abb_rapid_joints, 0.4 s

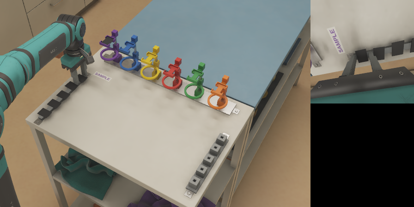R joints -39 2 106 0 71 -72, 536 378 24, 0 0 -100, -94 -35 0, 38. Camera 101 -671 1089, 40 54 -74, 80 -60 -1
MoveAbsJ [-38.5,2.4,106.2,0.0,71.2,-72.2], vmax, fine, tool0;
g_MoveTo 38.1;

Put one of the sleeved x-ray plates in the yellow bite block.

MoveAbsJ [-38.5,2.2,105.2,0.0,72.5,-72.3], vmax, fine, tool0;
g_MoveTo 27.4;
